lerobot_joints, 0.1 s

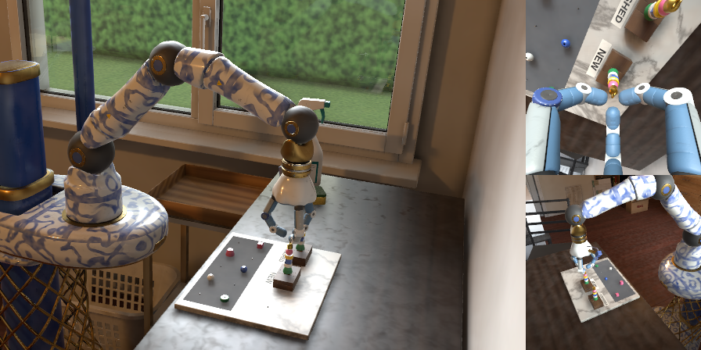R joints 4 37 -7 73 4 71 -13, 603 -74 120, 0 0 -100, 100 5 0, 17, tips 0 -17 132, 14 8 132, -14 8 133. Torso joints 535. Base. Camera 912 -1183 731, -30 88 -38, 94 35 6
{"j1.pos": 3.6, "j2.pos": 36.6, "j3.pos": -6.7, "j4.pos": 72.8, "j5.pos": 4.2, "j6.pos": 70.7, "j7.pos": -13.3, "grip.pos": 12, "thumb_x.pos": 0.0, "thumb_y.pos": -16.6, "thumb_z.pos": 132.2, "index_x.pos": 13.8, "index_y.pos": 7.8, "index_z.pos": 132.3, "middle_x.pos": -14.4, "middle_y.pos": 7.6, "middle_z.pos": 132.9, "t1.pos": 534.7, "forward.pos": 0.0, "left.pos": 0.0, "turn_left.pos": 0.0}

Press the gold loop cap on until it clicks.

{"j1.pos": 3.6, "j2.pos": 36.7, "j3.pos": -6.7, "j4.pos": 72.9, "j5.pos": 4.2, "j6.pos": 70.5, "j7.pos": -13.3, "grip.pos": 5, "thumb_x.pos": 0.0, "thumb_y.pos": -11.7, "thumb_z.pos": 132.2, "index_x.pos": 9.9, "index_y.pos": 5.8, "index_z.pos": 132.2, "middle_x.pos": -9.5, "middle_y.pos": 5.7, "middle_z.pos": 131.9, "t1.pos": 534.7, "forward.pos": 0.1, "left.pos": 0.0, "turn_left.pos": 0.0}
